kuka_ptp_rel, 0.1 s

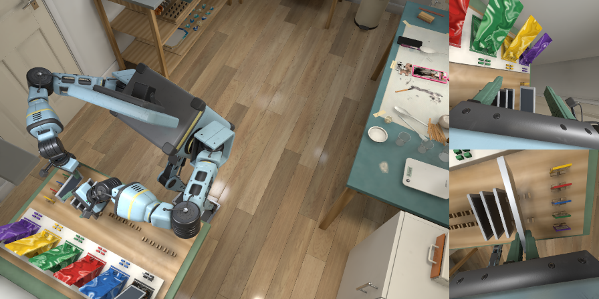R joints 149 44 -115 114 111 -74 48, 461 -188 145, 2 9 -100, 26 -96 -8, 7. L joints 135 30 -98 112 63 -44 112, 555 -25 228, 57 -58 -58, -4 -72 69, 86. Torso joints 396. Base. Camera 552 723 1417, -40 -32 -86, -62 79 -1

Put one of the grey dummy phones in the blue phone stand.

R: PTP_REL {A1 -1.32, A2 0.67, A3 1.63, A4 -0.92, A5 0.70, A6 2.14, A7 -2.74}
R: GRIP(0.0)
L: PTP_REL {A1 0.07, A2 -0.11, A3 0.04, A4 -0.08, A5 0.09, A6 -0.06, A7 -0.01}
